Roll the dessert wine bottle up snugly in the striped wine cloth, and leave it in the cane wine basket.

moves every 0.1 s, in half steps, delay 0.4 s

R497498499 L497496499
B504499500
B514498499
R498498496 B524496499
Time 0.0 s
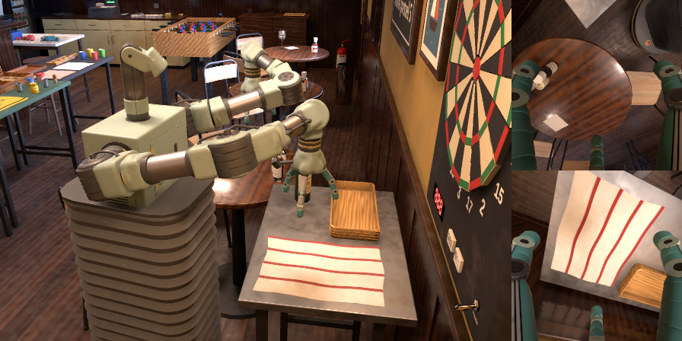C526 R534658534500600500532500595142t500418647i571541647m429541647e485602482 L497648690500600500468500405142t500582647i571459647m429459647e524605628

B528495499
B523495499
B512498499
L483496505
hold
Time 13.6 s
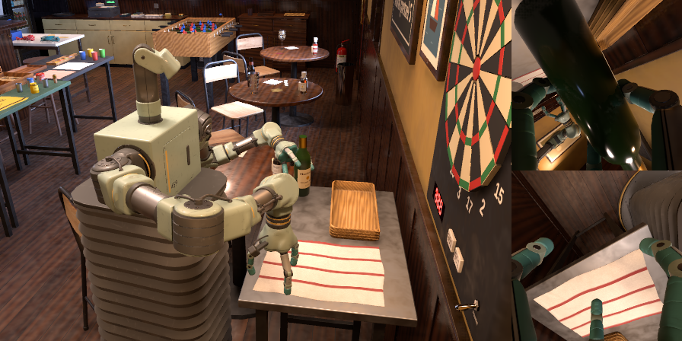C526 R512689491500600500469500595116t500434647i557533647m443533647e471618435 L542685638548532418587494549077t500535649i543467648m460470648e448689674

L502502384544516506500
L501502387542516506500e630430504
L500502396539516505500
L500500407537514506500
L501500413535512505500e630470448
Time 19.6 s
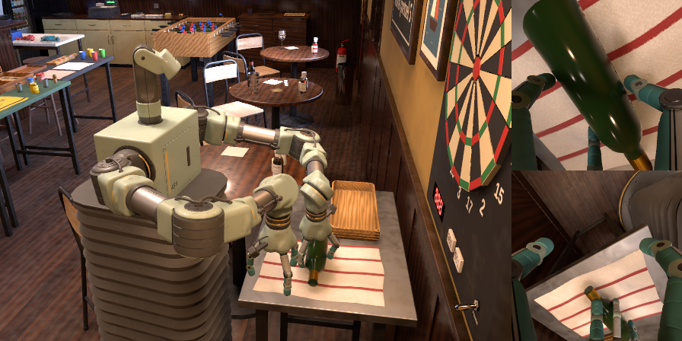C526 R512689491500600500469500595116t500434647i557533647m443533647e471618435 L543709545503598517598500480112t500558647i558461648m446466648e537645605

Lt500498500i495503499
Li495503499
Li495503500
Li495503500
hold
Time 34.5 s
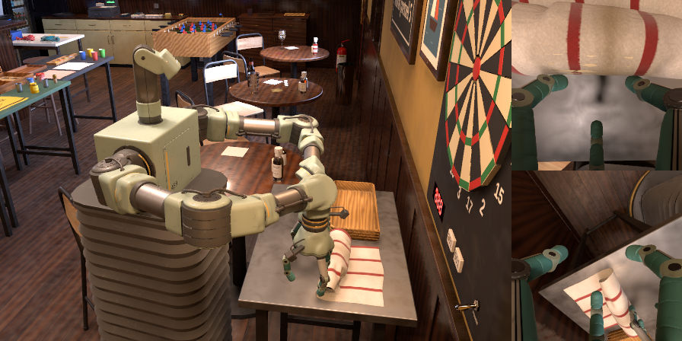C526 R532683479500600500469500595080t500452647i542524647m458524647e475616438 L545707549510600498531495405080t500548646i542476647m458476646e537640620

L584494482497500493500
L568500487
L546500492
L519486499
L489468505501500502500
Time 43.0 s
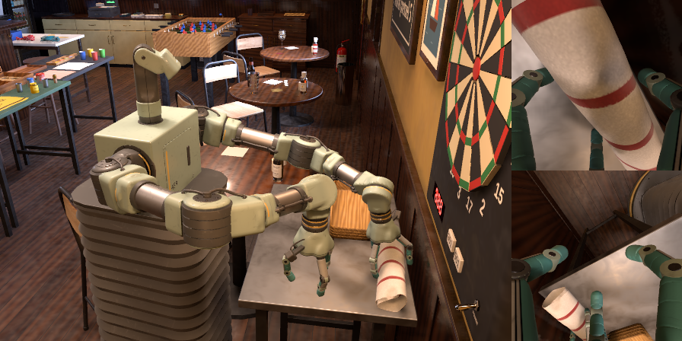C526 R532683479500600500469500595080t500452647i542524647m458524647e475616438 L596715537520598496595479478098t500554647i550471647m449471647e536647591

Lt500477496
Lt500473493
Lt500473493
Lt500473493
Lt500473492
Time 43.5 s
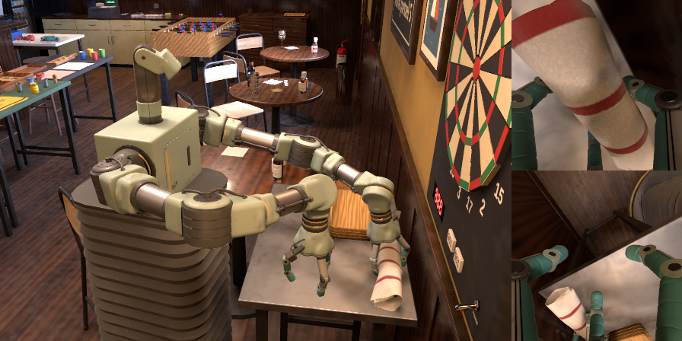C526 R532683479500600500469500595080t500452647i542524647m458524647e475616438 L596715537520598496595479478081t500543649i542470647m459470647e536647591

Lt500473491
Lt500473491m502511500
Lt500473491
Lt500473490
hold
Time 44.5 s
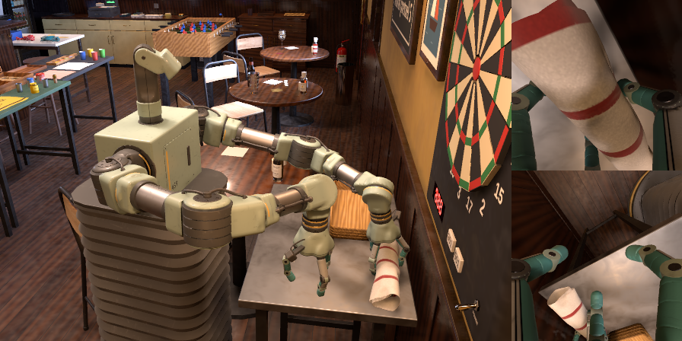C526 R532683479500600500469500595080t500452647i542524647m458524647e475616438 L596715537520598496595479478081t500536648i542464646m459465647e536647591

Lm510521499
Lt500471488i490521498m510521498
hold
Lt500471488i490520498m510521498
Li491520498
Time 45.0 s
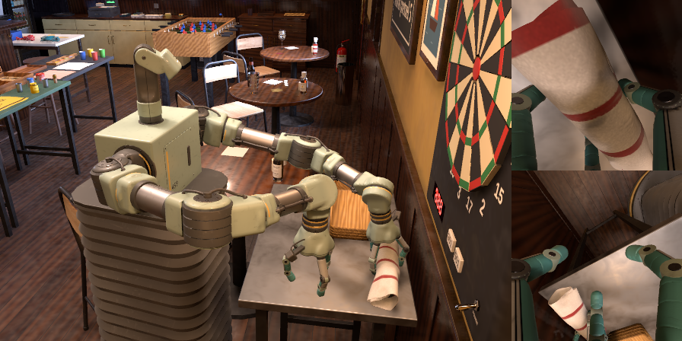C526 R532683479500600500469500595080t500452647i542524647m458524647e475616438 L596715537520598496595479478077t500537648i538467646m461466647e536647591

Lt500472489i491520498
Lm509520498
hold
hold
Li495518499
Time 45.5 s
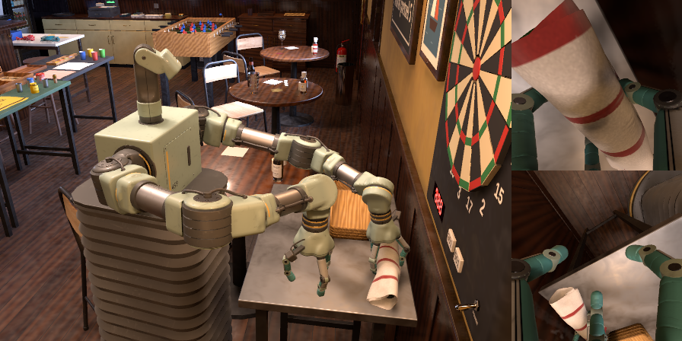C526 R532683479500600500469500595080t500452647i542524647m458524647e475616438 L596715537520598496595479478072t500537647i534469646m464468647e536647591

Li496517499
Li497517499
Li498516500
Li499516500m507519498
Li501514500
Li505512500
Li505509501m506519498
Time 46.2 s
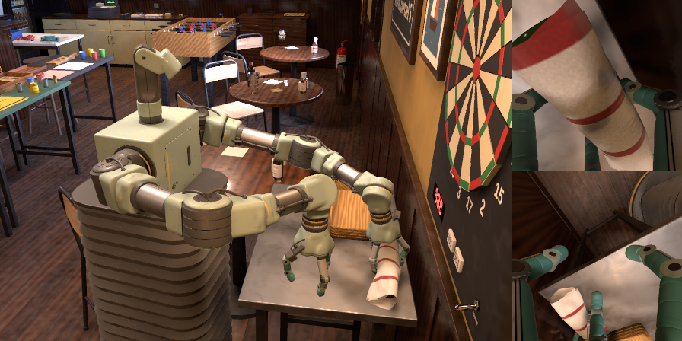C526 R532683479500600500469500595080t500452647i542524647m458524647e475616438 L596715537520598496595479478070t500538647i533470646m465468647e536647591

Lm506519498
Lt500472489i503509500m506518498
hold
Li502509500
hold
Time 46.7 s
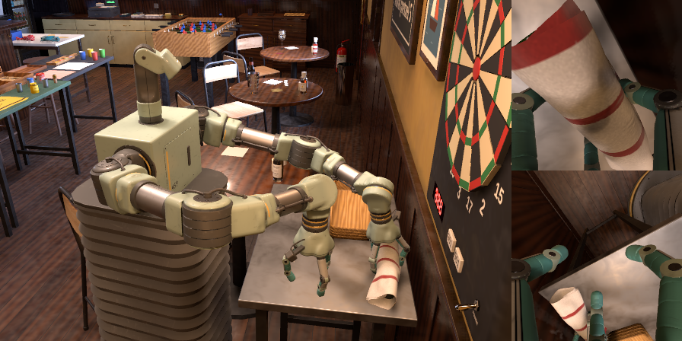C526 R532683479500600500469500595080t500452647i542524647m458524647e475616438 L596715537520598496595479478072t500537647i536469646m466467646e536647591

Lm506519498
hold
Lm507519498
hold
Lm507519498
hold
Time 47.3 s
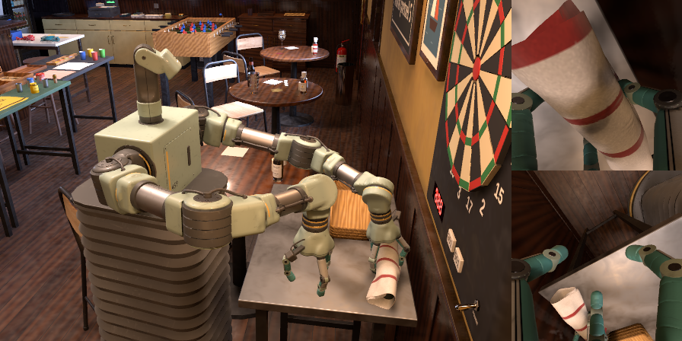C526 R532683479500600500469500595080t500452647i542524647m458524647e475616438 L596715537520598496595479478072t500536647i537468646m466466646e536647591

Lm508519498
L488476503
L480456504
L469428509
L458404513t500473489m508519499
L454394530498500501500m507519499
L454398552499500503500
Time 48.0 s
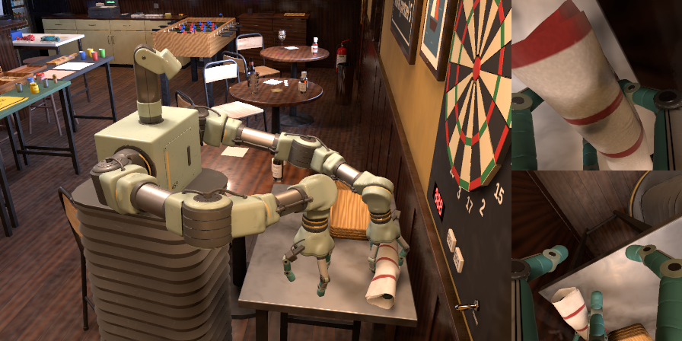C526 R532683479500600500469500595080t500452647i542524647m458524647e475616438 L596714537520598496595479478072t500536647i538468646m467466645e536647591

L464422584500498504500t500473488
L476448614
L489474635500498506500m506519499
L495488643t500473488m506518499
L498494646500498506500
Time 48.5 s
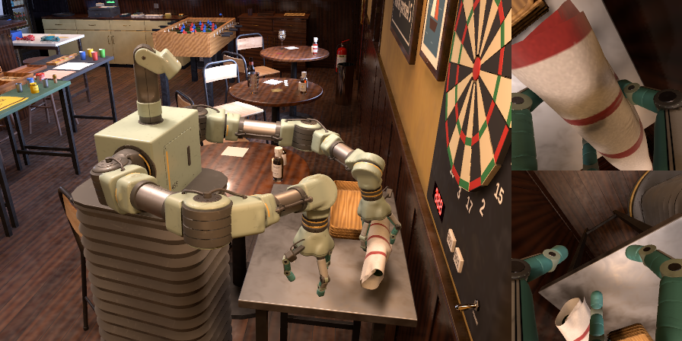C526 R532683479500600500469500595080t500452647i542524647m458524647e475616438 L588696542520598496595479478072t500535646i538468646m468466645e538637603

L498496646500498506500m506518500
L495496645500498506500t500473488
L497496644500500506500m505518500
L496494642500500506500
L497496644502498506500m503517500
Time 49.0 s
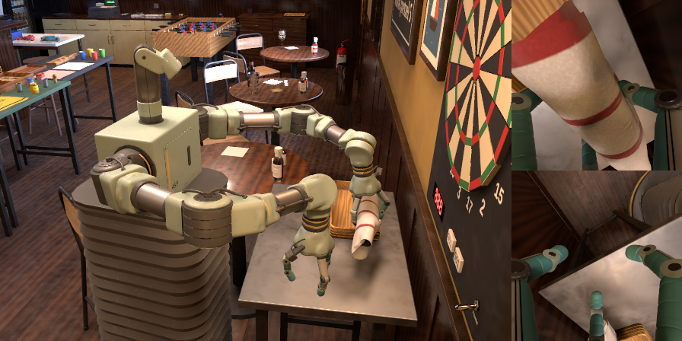C526 R532683479500600500469500595080t500452647i542524647m458524647e475616438 L587693573517599496596483479072t500535646i539467646m469464645e535633632

L497494644502498506500m497513501
L499494643502498504500m495512501
L498500635502498504500t500473487m494512501
L497508623502498504500
L495520593
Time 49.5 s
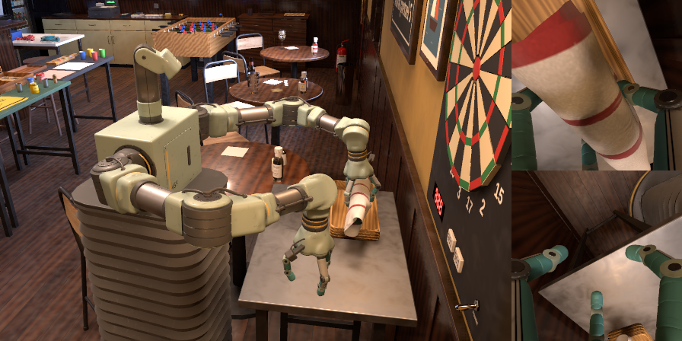C526 R532683479500600500469500595080t500452647i542524647m458524647e475616438 L587694600513599497597487480073t500535646i539467646m469464646e528633649

L497530560
L497528529
Lt500473487
hold
L496492500
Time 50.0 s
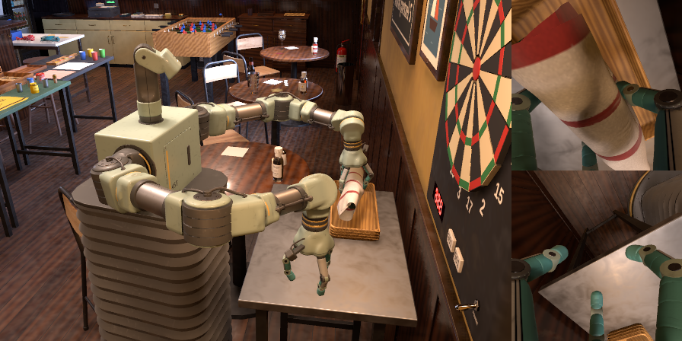C526 R532683479500600500469500595080t500452647i542524647m458524647e475616438 L587697625510599498598489481075t500533645i538465646m465462645e520632662

hold
hold
L496492500498500501500
hold
hold
hold
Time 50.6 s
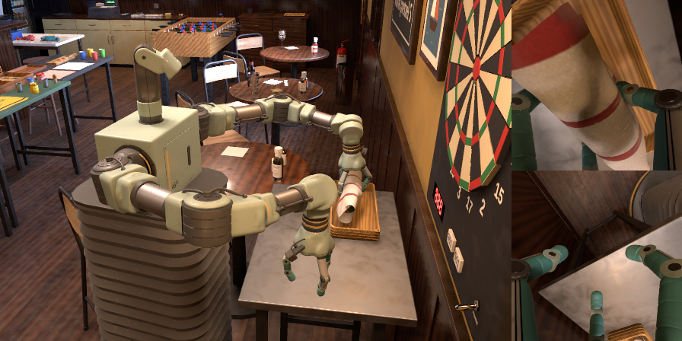C526 R532683479500600500469500595080t500452647i542524647m458524647e475616438 L587700628510599499598490481075t500533645i538465646m465462645e519634663

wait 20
L495510498
L494528496
L491546495500498500500
L491552495
L492546497
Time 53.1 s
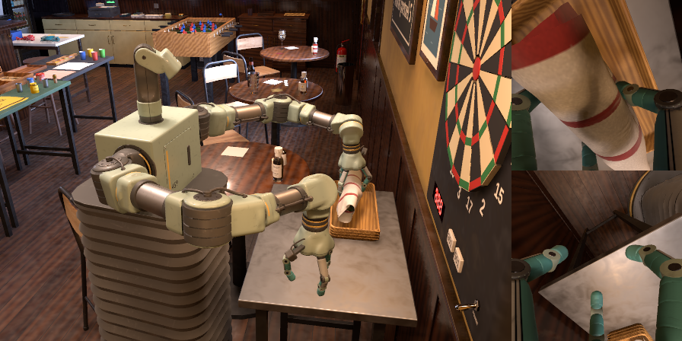C526 R532683479500600500469500595080t500452647i542524647m458524647e475616438 L587700628510599498598490481075t500533645i538465646m465462645e519634663

L493534499
L495524498
L495516498
L495508498
hold
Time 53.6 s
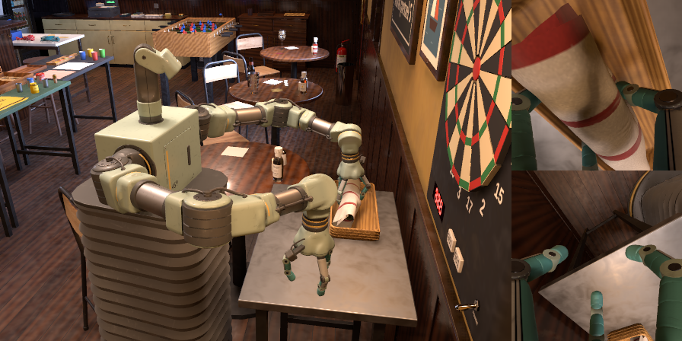C526 R532683479500600500469500595080t500452647i542524647m458524647e475616438 L586711628510599498598490482075t500533645i538465646m465462645e519639663

hold
hold
Lt500473487
hold
hold
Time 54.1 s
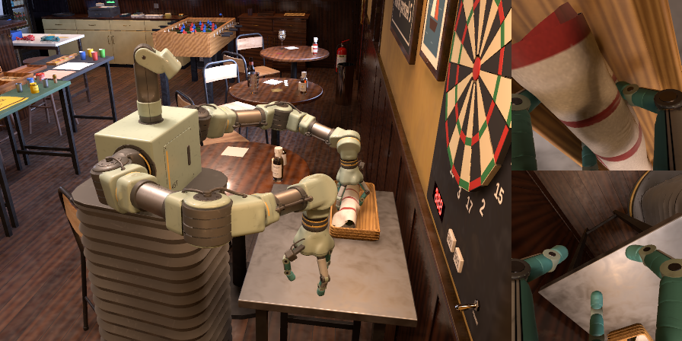C526 R532683479500600500469500595080t500452647i542524647m458524647e475616438 L586715627510599498598490482075t500533645i538465646m464462645e519641662

Lt500477489i505510501m493511501
Lt500488493i517503501m481504501
Lt500492494
Lt500497495i519504499m484506501
Lt500501500i515506499
Lt500502502i507505500
Lt500501502i501503500
Lt500500502i497502501
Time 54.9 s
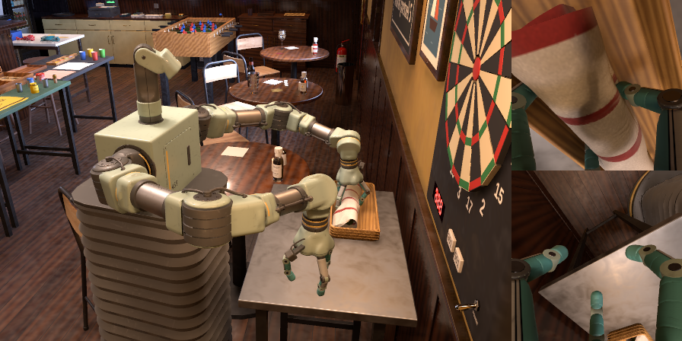C526 R532683479500600500469500595080t500452647i542524647m458524647e475616438 L586715628510599498598490482093t500535642i552463646m449461646e519641662

Lt500501501
Lt500501501
Lt500501501
hold
hold
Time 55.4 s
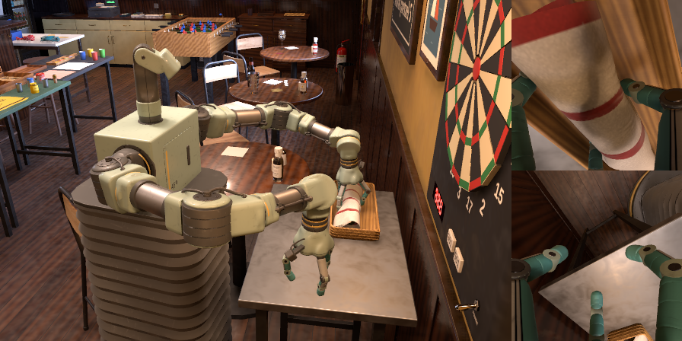C526 R532683479500600500469500595080t500452647i542524647m458524647e475616438 L586714628510599498598490482099t500540645i558466646m445465647e519641662

hold
L491500499t500521500i497502500m503504500
L486500502t500525500i500499500m500502500
L486492502i501499500
L487480501m498499500
L491458499i501500500
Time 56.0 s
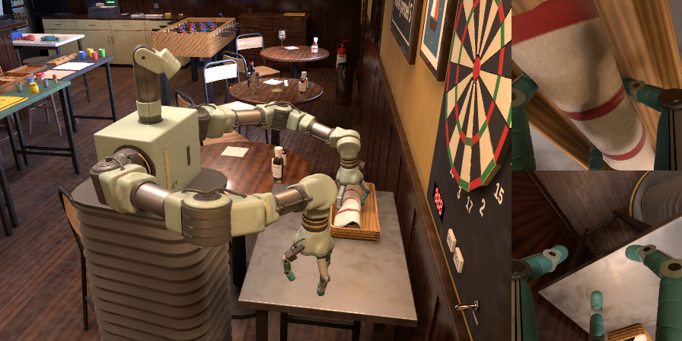C526 R532683479500600500469500595080t500452647i542524647m458524647e475616438 L585714628510599498598490482100t500545647i557468647m444467647e519641662

L496438500
L497420499m499499500
L494410500
L479402502
L461396505
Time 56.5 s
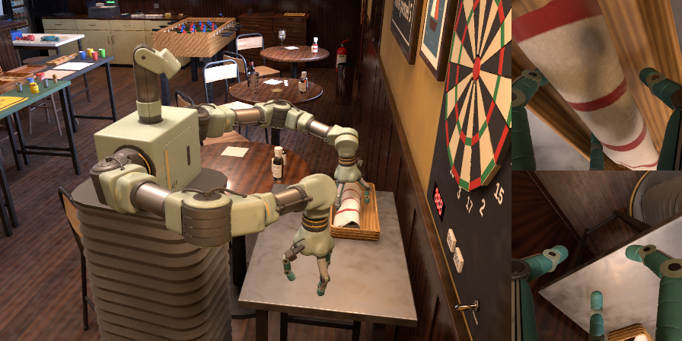C526 R532683479500600500469500595080t500452647i542524647m458524647e475616438 L584710628510599498598490482115t500566647i557467647m444468647e517639664

L434404512
L409418516
L390440522
L386456522
L400472520
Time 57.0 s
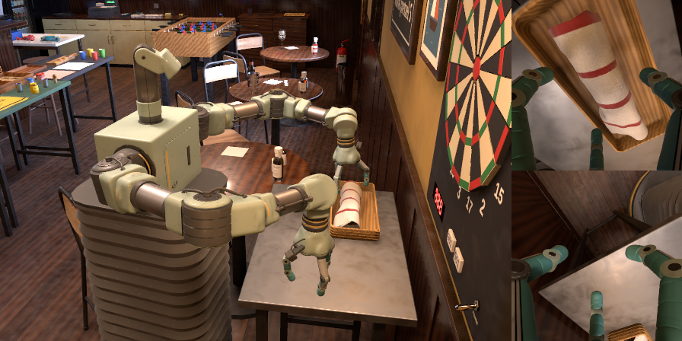C526 R532683479500600500469500595080t500452647i542524647m458524647e475616438 L580693629510599498598490482116t500566647i557467647m443467647e515632667

L423484513
L453492507
hold
L491496499
hold
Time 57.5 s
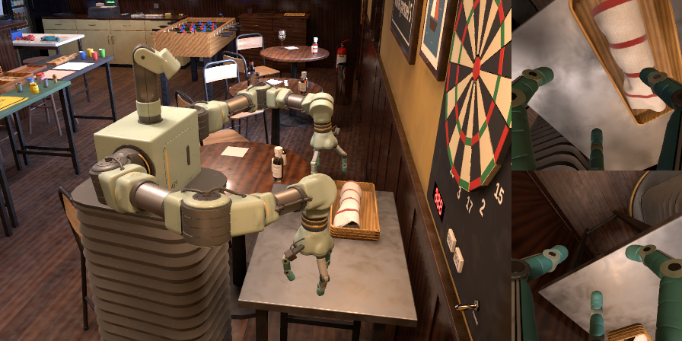C526 R532683479500600500469500595080t500452647i542524647m458524647e475616438 L560682633511599498598489482116t500566647i557467647m443467647e502628680

hold
hold
hold
hold
L498498496
hold
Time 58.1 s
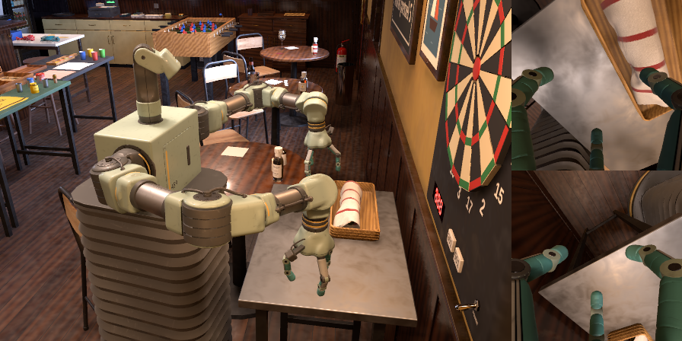C526 R532683479500600500469500595080t500452647i542524647m458524647e475616438 L556682634510599498598490482116t500566647i557467647m443467647e498627683

hold
L497498499
L497498499
hold
hold
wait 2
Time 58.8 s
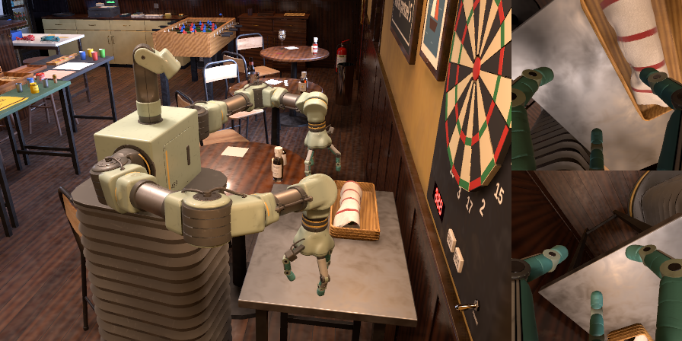C526 R532683479500600500469500595080t500452647i542524647m458524647e475616438 L556682633510599498598490482116t500566647i557467647m443467647e498628682

hold
hold
hold
hold
hold
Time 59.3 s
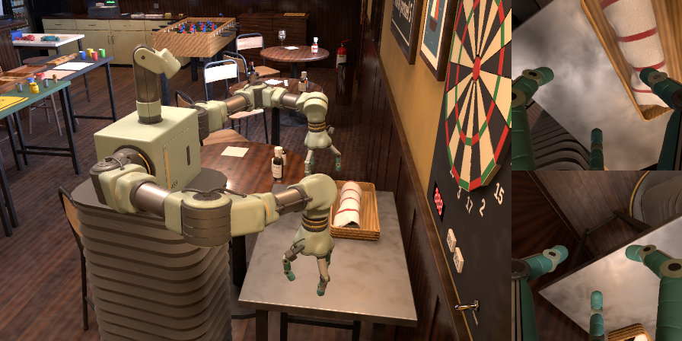C526 R532683479500600500469500595080t500452647i542524647m458524647e475616438 L556682633510599498598490482116t500566647i557467647m443467647e498628682

done
